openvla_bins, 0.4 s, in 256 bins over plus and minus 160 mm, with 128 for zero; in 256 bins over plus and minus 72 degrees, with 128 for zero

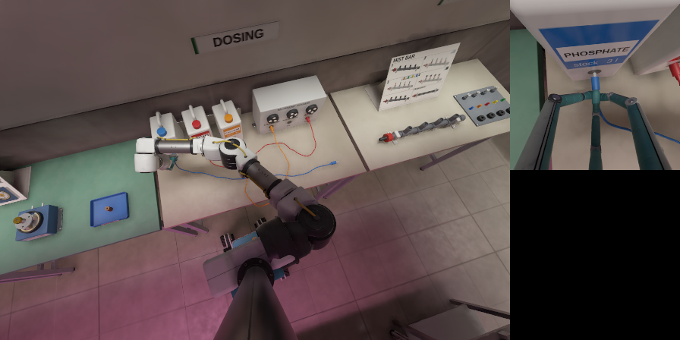R -437 -56 1120, 0 -10 99, 93 37 4, 4, tips 0 -6 200, 0 7 200, 12 -5 187. Base. Camera 1078, 0 -36 -93

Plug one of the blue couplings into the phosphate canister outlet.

128 125 126 133 120 122 10 128 128 128 128 128 128 127 128 128 128 128 128
